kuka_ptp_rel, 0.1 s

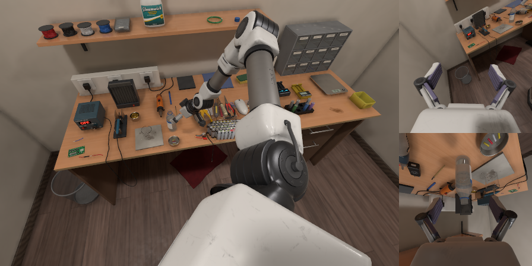R joints 121 60 104 -32 20 -30, 535 -530 151, 66 4 -75, -4 100 2, 96. L joints 121 44 91 68 -60 5, 613 351 324, 53 -81 -25, -82 -42 -38, 96. Torso joints 764. Camera 97 -63 819, 34 -51 -79, -83 -55 0

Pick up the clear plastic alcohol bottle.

R: PTP_REL {A1 -0.15, A2 0.12, A3 0.05, A4 -0.39, A5 0.62, A6 0.14}
